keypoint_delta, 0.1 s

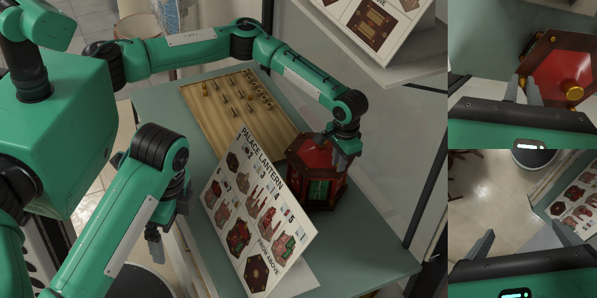R -110 756 561, 0 100 0, 31 0 95, 110. L 301 1028 985, 0 100 0, -38 0 93, 16. Base. Camera 2064, -1 70 72, 100 2 0

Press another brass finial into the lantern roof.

R500500500500500500500500500 L500500502507500484494500514 B500500500
